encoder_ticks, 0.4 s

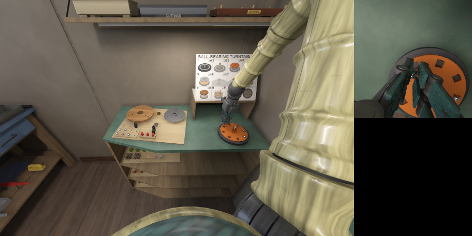R joints 156 27 -32 114 -13 -33 -5, 533 -617 87, 1 1 -100, -42 -91 -2, 11. Torso joints 634. Camera 126 -40 614, 69 -36 -63, -46 -89 0
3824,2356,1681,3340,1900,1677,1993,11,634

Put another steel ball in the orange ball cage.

3852,2418,1614,3294,1861,1656,1942,0,634
